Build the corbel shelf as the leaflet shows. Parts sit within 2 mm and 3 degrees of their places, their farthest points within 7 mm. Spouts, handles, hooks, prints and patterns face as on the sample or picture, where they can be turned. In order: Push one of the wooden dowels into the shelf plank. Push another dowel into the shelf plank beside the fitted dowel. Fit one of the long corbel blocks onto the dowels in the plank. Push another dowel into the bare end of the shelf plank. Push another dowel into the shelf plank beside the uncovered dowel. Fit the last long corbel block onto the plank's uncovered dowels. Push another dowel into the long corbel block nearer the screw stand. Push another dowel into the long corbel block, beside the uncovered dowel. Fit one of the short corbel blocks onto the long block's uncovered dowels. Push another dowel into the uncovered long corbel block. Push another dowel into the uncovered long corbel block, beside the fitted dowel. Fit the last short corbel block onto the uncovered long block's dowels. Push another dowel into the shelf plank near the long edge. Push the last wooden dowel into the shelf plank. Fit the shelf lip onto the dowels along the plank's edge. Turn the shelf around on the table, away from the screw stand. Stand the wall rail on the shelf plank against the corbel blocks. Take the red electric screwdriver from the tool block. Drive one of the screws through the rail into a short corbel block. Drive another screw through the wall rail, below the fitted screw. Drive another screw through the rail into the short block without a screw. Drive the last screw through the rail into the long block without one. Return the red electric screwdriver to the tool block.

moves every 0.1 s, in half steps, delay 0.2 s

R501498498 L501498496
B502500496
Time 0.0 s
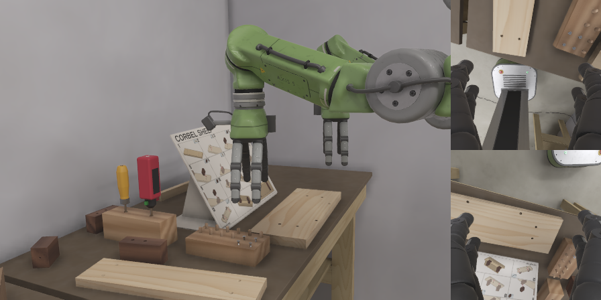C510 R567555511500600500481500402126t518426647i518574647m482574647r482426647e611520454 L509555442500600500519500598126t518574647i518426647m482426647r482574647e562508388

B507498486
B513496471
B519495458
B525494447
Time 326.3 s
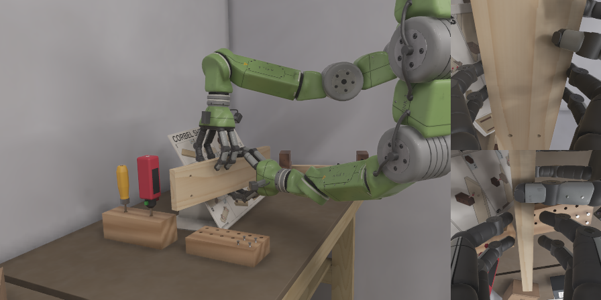C510 R490559515491599490575500434032t518477647i518525646m482524647r482476647e572509515 L503569528425500566500400500092t518554647i518446646m482446647r482554646e579538422

Rt500505500i500496500m500495500r500505500
Rt500505500i500496500m500495500r500505500
Rt500501500i500496500m500495500r500505500
Rt500499500i500496500m500498500r500505500
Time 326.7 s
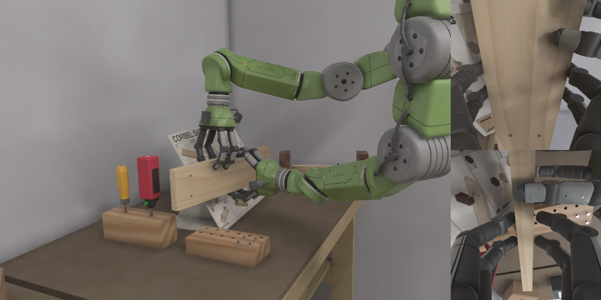C510 R490559515491599490575500434021t518483647i518520646m482518647r482482647e572509515 L503569528425500566500400500092t518554647i518446646m482446647r482554646e579538422

Ri500496500m500499499r500500499
Ri500495500r500500499
Rt500523489i500471485m500468483r500532483
Rt500542472i500449458m500447456r500554455
Rt500550454i500443430m500442429r500560427
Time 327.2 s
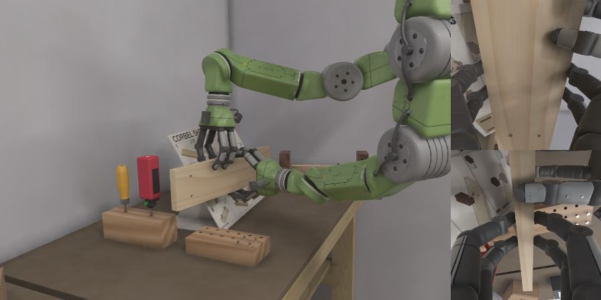C510 R490559515491599490575500434017t518482647i518516647m482517647r482483647e572509515 L503569528425500566500400500092t518554647i518446646m482446647r482554646e579538422

Rm500442430r500559428
Rt500548456i500443432m500442431r500558430 L503498499t500464495i500554488m500554488r500446488
Rt500547458i500444435m500442434r500558433 L503500497t500499500i500500501m500500501r500499500
Rm500442435 Lt500501500i500499500m500499500r500501500
Lt500501500i500498500m500498500r500502500
Rt500547461i500443437r500558435 Lt500501500i500499500m500499500r500501500
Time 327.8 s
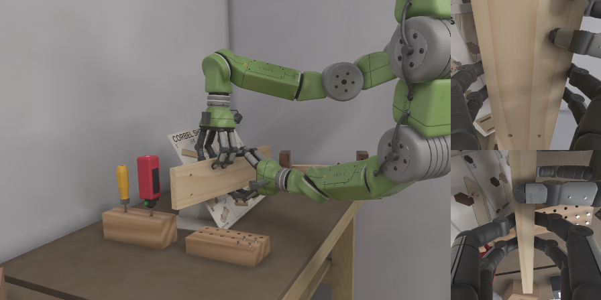C510 R490559515491599490575500434011t518486643i518513644m482514643r482486644e572509515 L503568528425500566500400500093t518555646i518446647m482446647r482555646e579538422

Lt500502500i500498500m500498500r500502500
Lt500508500i500492500m500492500r500507501
Lt500514499i500488500m500488500r500513500
L505498498t500509500i500491500m500491500r500509500
L508498495t500503500i500496500m500497500r500503500
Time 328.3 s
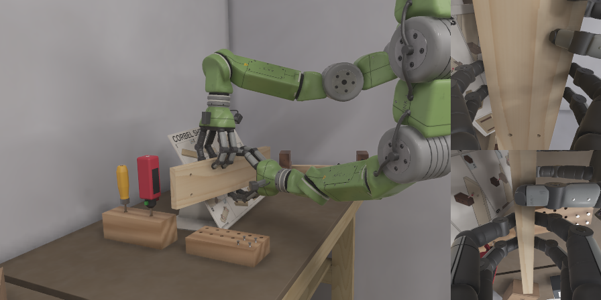C510 R490559515491599489575500434011t518486643i518513644m482514644r482486644e572509515 L503569528425500566500400500103t518560646i518441647m482441647r482559646e579538421

L514498490
L521498484i500501500
L528498477
L535498470
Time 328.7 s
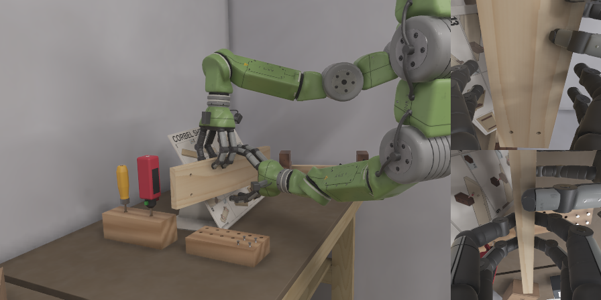C510 R490559515491599489575500434011t518486643i518513644m482514644r482486644e572509515 L505569527425500566500400500120t518568646i518432647m482433647r482568646e580538420

L535498470
L531498475
L524498481
L516498487
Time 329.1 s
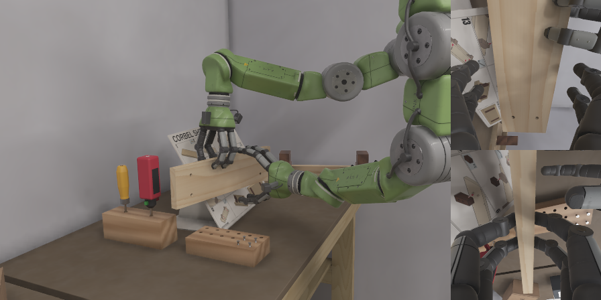C510 R490559515491599489575500434011t518486643i518513644m482514644r482486644e572509515 L511569521425500566500400500119t518568646i518433647m482433647r482567646e582537413

L509498493
hold
hold
hold
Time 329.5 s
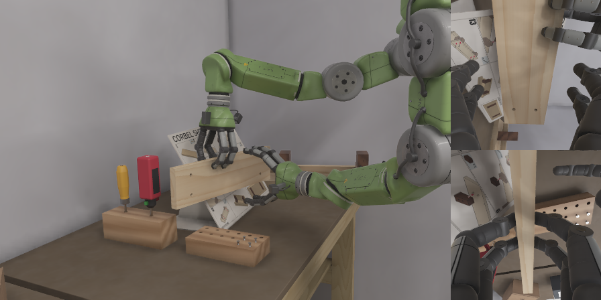C510 R490559515491599489575500434011t518486643i518513644m482514644r482486644e572509515 L514568518425500566500400500119t518568646i518433647m482433647r482567646e583536410

hold
hold
R503494499
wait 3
R506486507500502500500 Lt500494500i500505500m500505500r500494500
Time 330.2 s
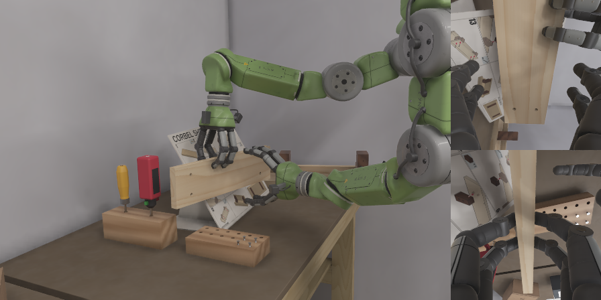C510 R490559515491599489575500434011t518486643i518513644m482514644r482486644e572509515 L515568518425500566500400500119t518568646i518433647m482433647r482567646e583536409

R511474515501504498500 Lt500489500i500511500m500511500r500488500
R520458527499508497500 Lt500489500i500512500m500511500r500488500
R530444539498514495500 Lt500492500i500511500m500511500r500488500
R545436556497520492500 Lt500494500i500511500m500511500r500488500
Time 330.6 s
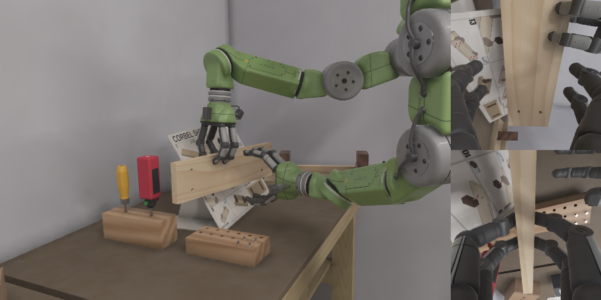C510 R491556517491599489573499432011t518486643i518513644m482514644r482486644e572508516 L514568518425500566500400500104t518560646i518440647m482440647r482560647e583536410

R559438565497522490500 Lt500495500i500512500m500511500r500488500
R570456569498524489500 Lt500494500i500512500m500511500r500488500
R579476569498528489500e545482522 Lt500493500i500505500m500510500r500495500e499502502
R585498569499528491500e558488516 Lt500492500i500505500m500504500r500495500e499504502
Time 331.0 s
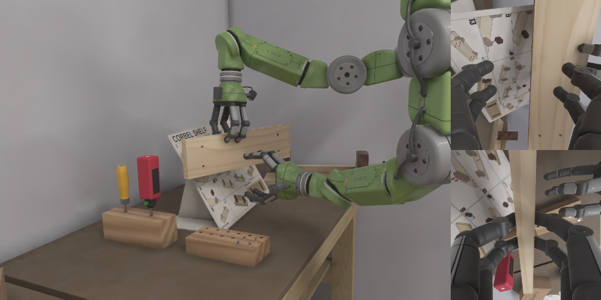C510 R501543529494599488563494422011t518486643i518513644m482514644r482486644e576505521 L515568518425500566500400500083t518552646i518453647m482453647r482546646e583536409

R588514568502526494500e562502511 L502498501t500491500i500504500m500504500
R586526567503526497500e564518507 L501492503496498494500t500497500i500510499m500509499r500490499e499502502
R582530565503526499500 L502484507488498487500t500476496i500539489m500539489r500461489
R575532563504524501500 L502472516480500480500t500497500i500499500m500500499r500501500
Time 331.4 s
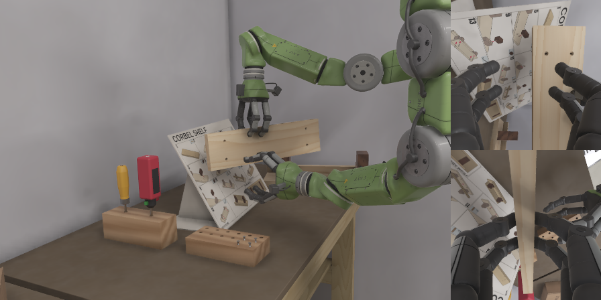C510 R517543542495599488547491412011t518486643i518513644m482514644r482486644e589504524 L515568518425500566500400500069t518544646i518459647m482459647r482541647e583537409

R566530562505522504500 L500462522477500472500i500491501m500491501r500509501
R562526562505520504500 L501454526470500465500
R559522563503520503500t500547462i500444436r500558434 L501450532466500461500r500510501
R556520566503522503500 L503448537461502457500
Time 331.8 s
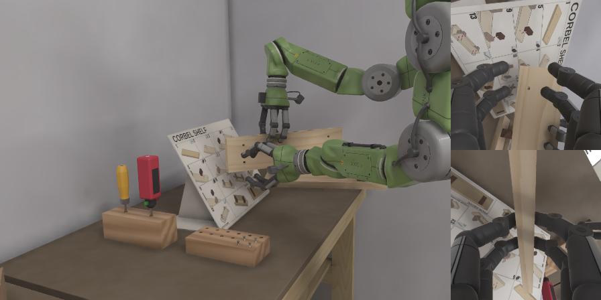C510 R534551558490599491529495405011t518486643i518513644m482514643r482486644e602511525 L514563522426523563482403515054t518537646i518467646m482467646r482533646e583535409

R557516575504524500500 L503442542456502453500
R560514583503526497500 L504436546453504450500
R561510587504528495500 L502436546452504447500
R562510586504528495500 L501436543453502448500
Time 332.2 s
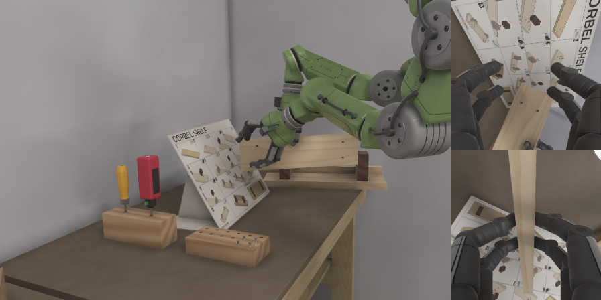C510 R544555571487599494515496401011t518486643i518513644m482514643r482486644e608515526 L514553529437557553457418538062t518539646i518461646m482461647r482539646e578528423

R559510576503526497500 L500440539458500452500
R555512564503526497500 L500446534461500455500
R552516560503522499500 L499450530464502459500
R550526566504518501500 L500454528467502462500
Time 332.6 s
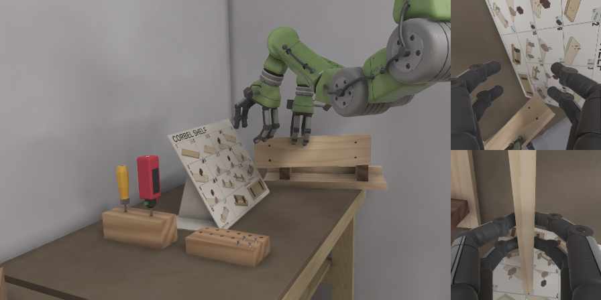C510 R559559592488599499492498400011t518486643i518513644m482514643r482486644e610516531 L515540539470592526432460562062t518539646i518461646m482461647r482539646e565513453

R546538571502516501500 L500462523472500468500
R539548577502512501500 L501472515479500477500
R531548576 L501482509487500484500
R521540562503502499500 L502490501
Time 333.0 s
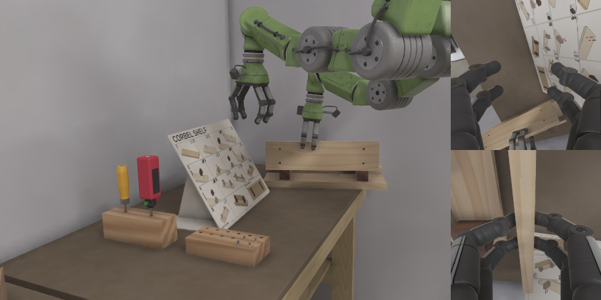C510 R569566608487599501479498402011t518486643i518513644m482514643r482486644e611518537 L515531545495600504427494568062t518539646i518461646m482461647r482539646e553491474

R513528544
R508514524
R503504510
hold
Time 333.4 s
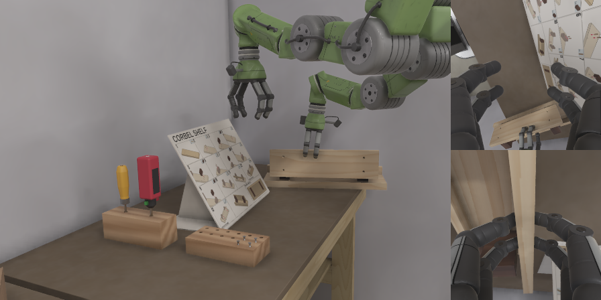C510 R573576621486599502477499403011t518486643i518513644m482514643r482486644e610518547 L516530546500600500427500568062t518539646i518461646m482461647r482539646e550485478

hold
hold
hold
hold
